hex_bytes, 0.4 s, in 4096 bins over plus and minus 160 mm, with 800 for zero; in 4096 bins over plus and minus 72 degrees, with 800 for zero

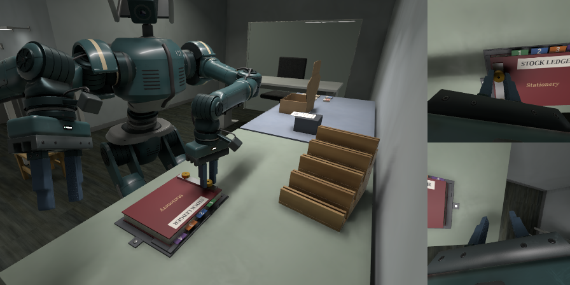R -234 226 306, 15 90 -42, -17 -39 -90, 46. L -11 354 564, 1 100 0, -77 1 -64, 22. Base. Camera 410, 1 39 92, 100 -1 0

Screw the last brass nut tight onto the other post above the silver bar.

8008008008008008009557FD7FE8047FE80AD5BD03800800800
